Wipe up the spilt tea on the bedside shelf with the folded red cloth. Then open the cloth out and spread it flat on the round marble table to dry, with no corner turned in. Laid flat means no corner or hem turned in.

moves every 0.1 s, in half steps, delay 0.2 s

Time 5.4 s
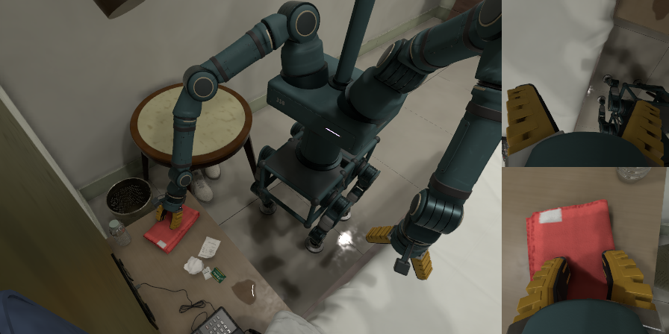C550 R426760397470582451415500552043e462646456 L587671327500600500427500568087e602551370

hold
hold
hold
R502502500500500500490
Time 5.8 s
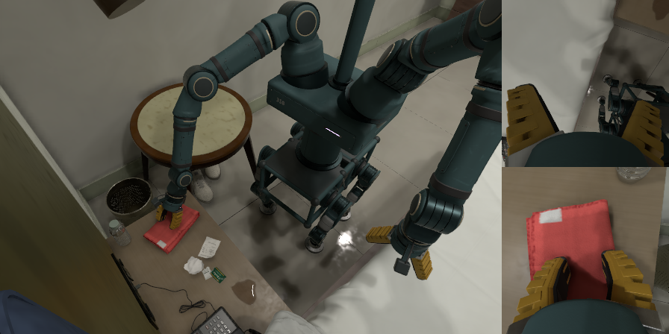C550 R426760397470582451415500552042e462646456 L587671327500600500427500568087e602551370

R504502500500500500490
R504502498500500500490
R504504498500500500490
R504504498500500500490
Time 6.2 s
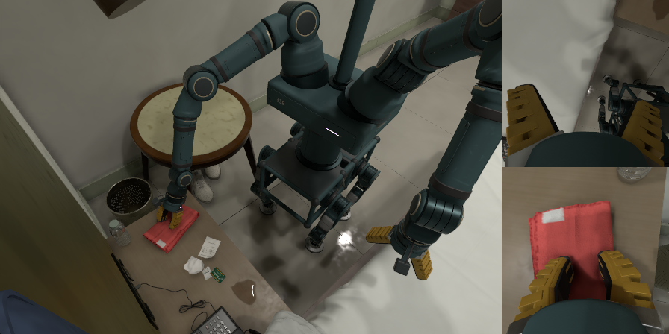C550 R426760397470582451415500552034e462646456 L587671327500600500427500568087e602551370

hold
R502502500500500500490
R502502500500500500490
R500502500500500500491
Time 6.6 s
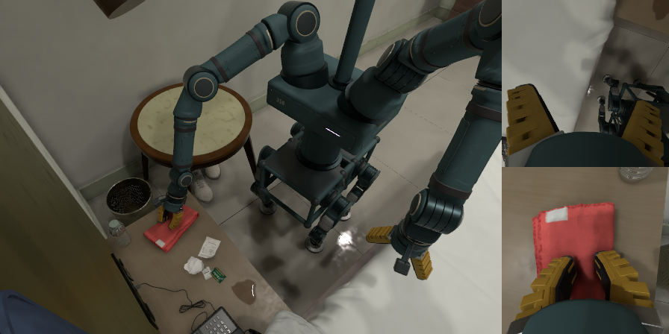C550 R426760397470582451415500552022e462646456 L587671327500600500427500568087e602551370

R500504500502500500491
R500504502502500500494
R500502500500500500495
hold
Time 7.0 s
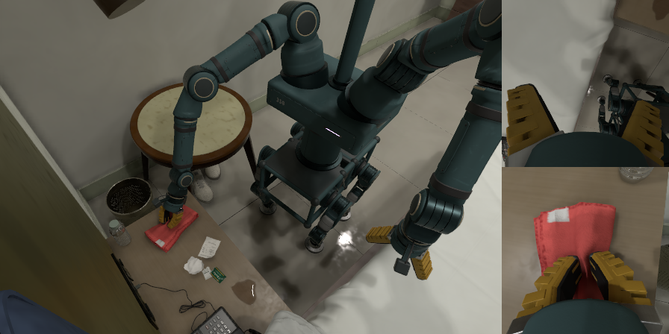C550 R426760397470582451415500552010e462646455 L587671327500600500427500568087e602551370

R500500502
R502488502
R502470504
R502442506500500500490
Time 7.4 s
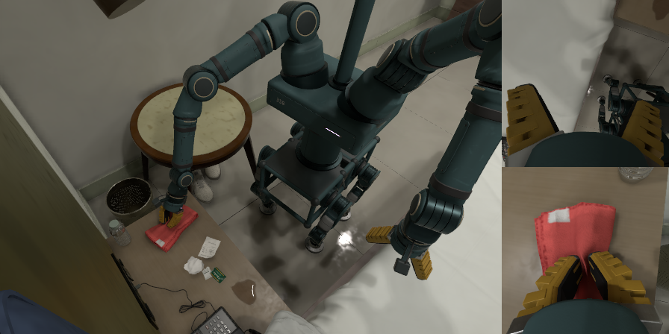C550 R426760397470582451415500553009e462646456 L587671327500600500427500568087e602551370

R505418508
R512406501
R524410494502498500500
R544432476502496500500
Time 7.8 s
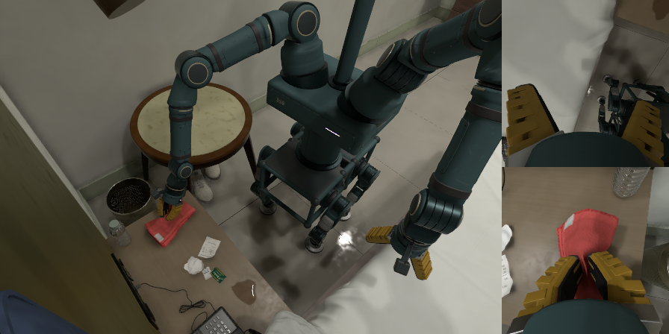C550 R428746398470582451415500553008e458633454 L587671327500600500427500568087e602551370

R563454459502494498500
R578472446504494498500
R585480439504494498500
R591484434502492500500
